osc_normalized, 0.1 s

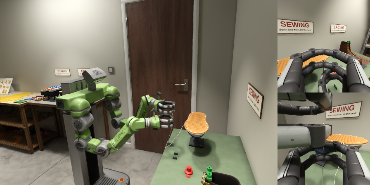R 674 -38 1000, 88 48 0, 48 -88 0, 0, tips 18 -6 130, 18 6 131, -18 6 130, -18 -6 130. L 674 -43 1076, 88 -47 -1, -47 -88 -1, 0, tips 18 6 132, 18 -6 133, -18 -7 131, -18 7 131. Base. Camera 890 -1037 1444, -40 89 -24, 92 40 -5

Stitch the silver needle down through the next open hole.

[0.000, 0.000, 0.000, 0.000, 0.000, 0.000, 1.00, 0.000, -0.007, -0.001, 0.000, 0.007, -0.001, 0.000, 0.000, 0.000, 0.000, 0.000, 0.000, 0.000, 0.000, 0.000, 0.000, 0.000, 0.000, 1.00, 0.000, 0.000, 0.000, 0.000, 0.000, 0.000, 0.000, 0.000, 0.000, 0.000, 0.000, 0.000, 0.000, 0.000, 0.000]
